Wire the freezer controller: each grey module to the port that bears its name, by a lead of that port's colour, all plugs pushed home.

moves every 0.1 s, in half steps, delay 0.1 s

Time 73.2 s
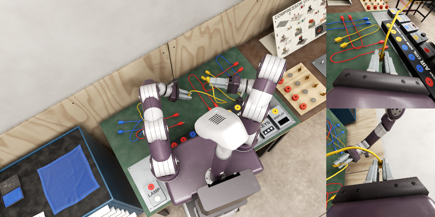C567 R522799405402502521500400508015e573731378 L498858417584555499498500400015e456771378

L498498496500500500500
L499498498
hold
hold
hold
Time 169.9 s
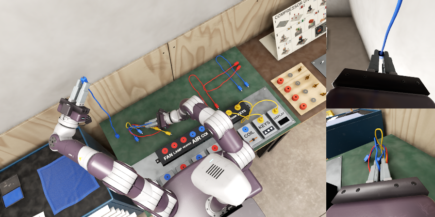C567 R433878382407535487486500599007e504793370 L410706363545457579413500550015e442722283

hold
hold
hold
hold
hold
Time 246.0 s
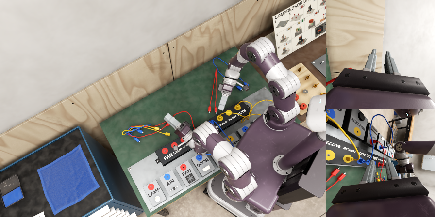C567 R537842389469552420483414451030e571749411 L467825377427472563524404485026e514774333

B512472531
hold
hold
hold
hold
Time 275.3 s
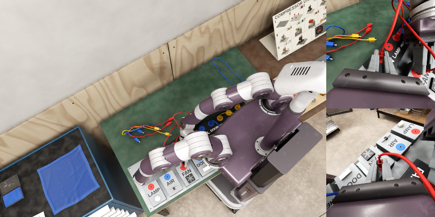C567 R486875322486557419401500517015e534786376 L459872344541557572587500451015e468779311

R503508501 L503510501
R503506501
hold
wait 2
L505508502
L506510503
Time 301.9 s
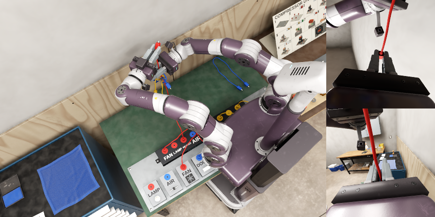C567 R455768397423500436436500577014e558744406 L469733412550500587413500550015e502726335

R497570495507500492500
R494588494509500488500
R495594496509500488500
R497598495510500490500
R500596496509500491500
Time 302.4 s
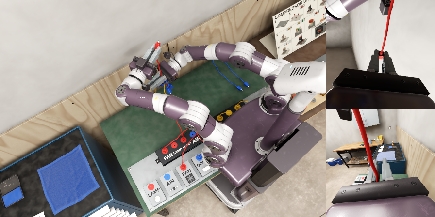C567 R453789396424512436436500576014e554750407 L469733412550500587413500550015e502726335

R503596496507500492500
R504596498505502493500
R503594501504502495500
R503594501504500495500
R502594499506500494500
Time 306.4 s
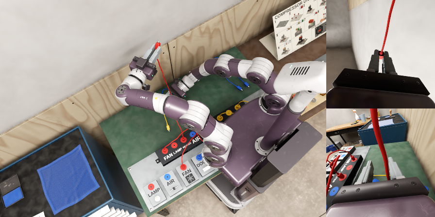C567 R462858402426527438436501577044e541787418 L469733412550500587413500550015e503726335

R515498510499500503526
R531496524497500504500
R548494538496500505500
R560492547495500507500
R564492552493500508500
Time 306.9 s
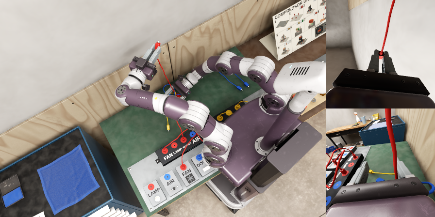C567 R469857408426524438436500577070e544787421 L469733412550500587413500550015e503726335

R560494547493500508500
R546496534494500506500
R529496521
R515496510499498503500
hold
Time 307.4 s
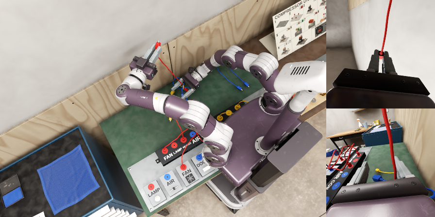C567 R480856418424518437436501577070e551788429 L469733412550500587413500550015e503726335

hold
hold
hold
hold
hold
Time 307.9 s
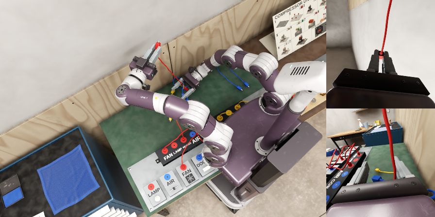C567 R480856418425517436435500576070e551788430 L469733412550500587413500550015e503726335

hold
R502482499503502494500
R501464497509502488500
R500444496516500483500
R499432494520498478500
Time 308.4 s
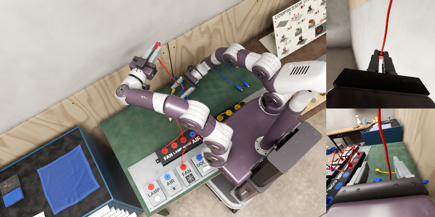C567 R480851418425525438436500577070e552782428 L469733412550500587413500550015e503726335

R497426495521498475500
R498428496519500476500
R498444496515500481500
R499460498509500488500
R502480499506498494500
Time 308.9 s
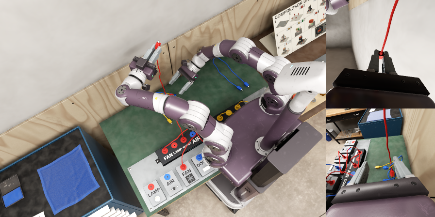C567 R479834417433549444436500577070e557758419 L469733412550500587413500550015e502726335

hold
R502498499500500500500
hold
hold
hold
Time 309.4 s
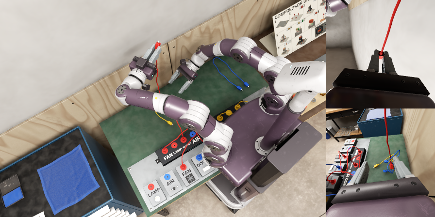C567 R479834417434550445436500577070e557757418 L469733412550500587413500550015e502726335

hold
hold
hold
hold
hold
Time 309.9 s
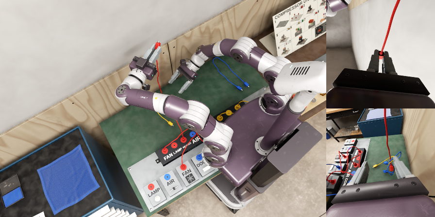C567 R479834417434550444436500577070e557757418 L469733412550500587413500550015e503726335

hold
hold
hold
hold
hold
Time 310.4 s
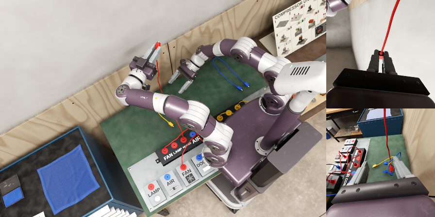C567 R479834417434550444436500577070e557757418 L469733412550500587413500550015e503726335

hold
R501502502500500500524 L503510501
R498508505 L501526502
R497514511 L497542504
R495518512 L496550505
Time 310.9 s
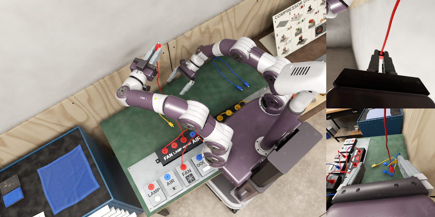C567 R478835418434550444436500577094e557758419 L469737412550499587413500550015e502727335

R493518513 L495556507
R495518512 L497554506
R496512509 L499542503
R498506505 L501526502
R501502502 L502512499
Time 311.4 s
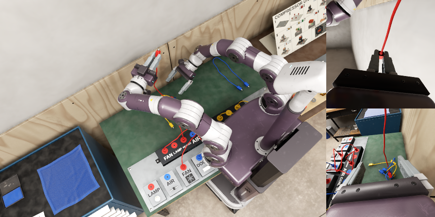C567 R476840421434550444436500577094e554763422 L467750414550499587413500550015e498730337

hold
hold
hold
hold
hold
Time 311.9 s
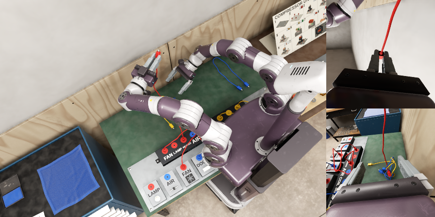C567 R476840421434550444436500577094e554763422 L467751414550500587413500550015e497730337

hold
hold
hold
hold
hold
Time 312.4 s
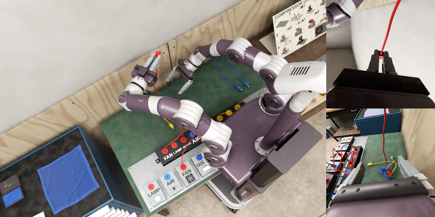C567 R476840421434550444436500577094e554763422 L467751414550500587413500550015e497730337

R505520504503500496460 L483508493500492500500
R505544509505500493460 L457518487500484500500
R503568514509500491478 L430530479500476500500
R503586519511500487500 L413536474500472500500
R504594520513500486500 L405540472500468500500
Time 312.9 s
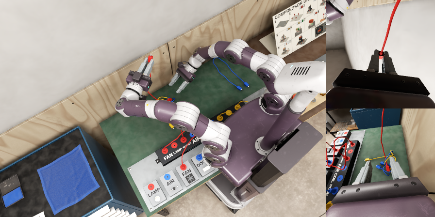C567 R477851423437556446436500577052e552768424 L456756411539500592408500539015e494731336

R506594520513500486500 L404542470500466500500
R506592520513500486500 L406542469500466500500
R507588517513502486500 L407544471500468500500
R501568511510502490500 L412552472498470501500
R497548504506502494500 L417562472500470500500
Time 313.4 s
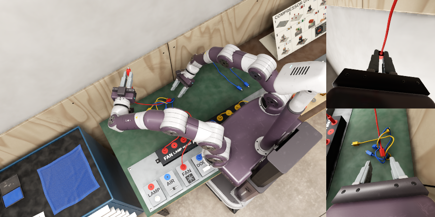C567 R477875428445569453436501576052e546782428 L430767403512499599401500512015e485737334

R496530497 L421568472500470500500
R494522494502500499500 L426570472500472500500
R493520490 L434564474500474500500
R492520489 L443558478500478500500
R493520490 L455546484498482501500
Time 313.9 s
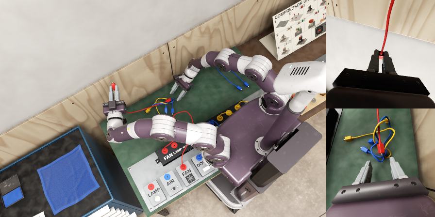C567 R475883427446571454436501576052e543789427 L410785396488499599401500488015e474746332

R492522493 L466536487498486501500
R494516494 L478522489500490500500
R497510495 L487512493500494500500
L496506497
hold
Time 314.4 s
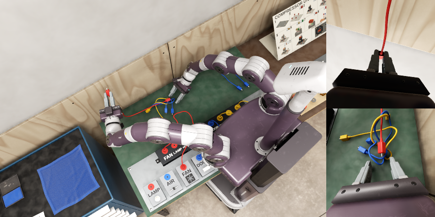C567 R473888425446571454436500577052e541794426 L402793394479500598402500479015e469751331

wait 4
L503496501
hold
L504496500
L504496500
hold
R502498499500500500496
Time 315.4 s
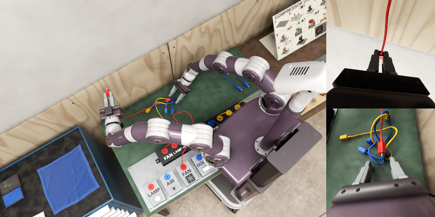C567 R473888425446571454436500577052e541794426 L402792394479500598402500479015e469752331

R501500497
R500500496500500500496
R501500497
R502498499500500500496
hold
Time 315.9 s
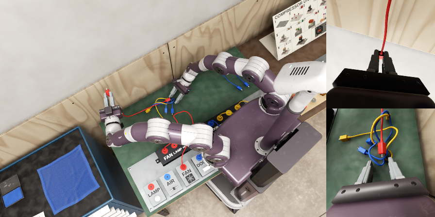C567 R473888425446571454436501577040e541794426 L402793394479500598402500479015e469752331

R503498501501500502496
hold
R503498501500500500496
hold
R504498498500500500496
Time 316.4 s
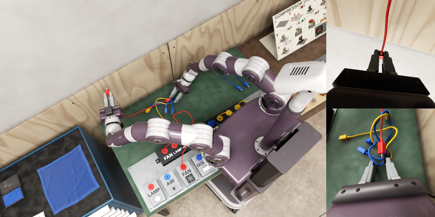C567 R473888425446571454436500577032e541794426 L402792394479500598402500479015e469752331

hold
R502498499500500500496
hold
R503498501500500500496
hold
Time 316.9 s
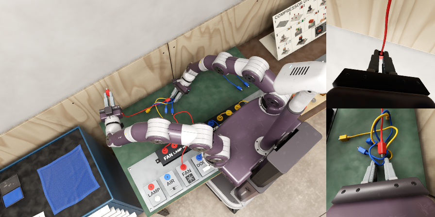C567 R472888425446571454436500577020e541794426 L402793394479500598402500479015e469752331

R504498498500500500496
hold
R502498499499500503496
hold
R503498501500500500497
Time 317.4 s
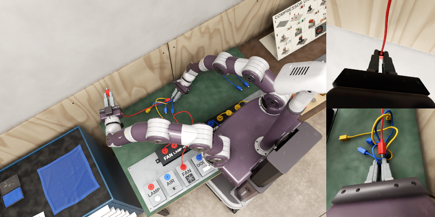C567 R473888425446570454436500577012e541794426 L402793394479500598402500479015e469752331

hold
R503496501500500500497
hold
R504498498
hold
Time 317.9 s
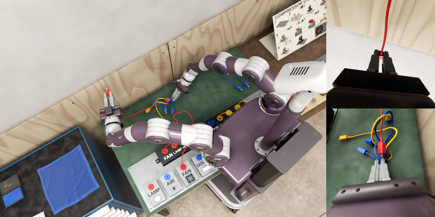C567 R473888425446571454436500577004e541794426 L402793394479500598402500479015e469752331

hold
R503498501500500500506
hold
hold
hold
hold
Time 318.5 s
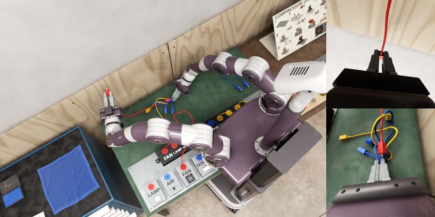C567 R473888425446571454436500577004e541794426 L402793394479500598402500479015e469752331

hold
R518496508497500504500 L499516498500498500500
R537494519495502507500 L493538495500496500500
R556494531493502508500 L486558491500494500500
R568494538491502509500 L483572489500494500500
R576494543489502513500 L480580488500492500500
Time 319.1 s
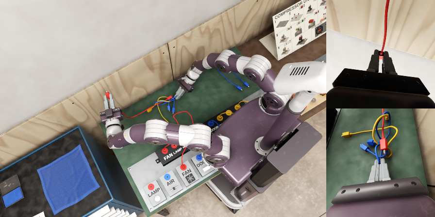C567 R481887430442566453437500577004e548794432 L399802393477500597403500477015e464759331

R577494542489502513500 L479582486500490500500
R575494542489502513500 L480580488500492500500
R574494540491502512500 L482574487500492500500
R566494537492500511500 L488554491
R557494530493500508500 L494532494498496501500
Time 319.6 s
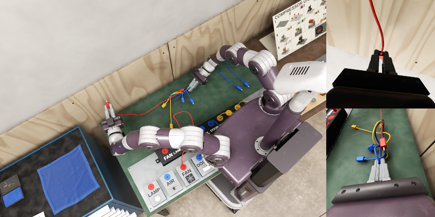C567 R498886440434555449439500579004e559796440 L393822390471499596404500471015e458772330

R551496527494500506500 L499512498
R547498524494500506500 L502502499500498500500
R545498524495500507500
R542498523497500506500
R542496523496498505500
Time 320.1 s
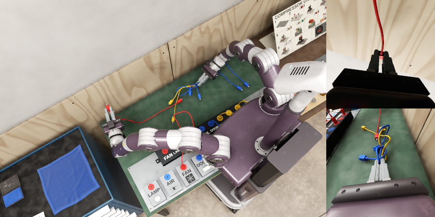C567 R511886447431548446439500579004e568799446 L392826389469500595405500469015e456775330

R542496523496498505500
R542498523497500506500
R541498521497500506500
R532498517496500505500
R521498509
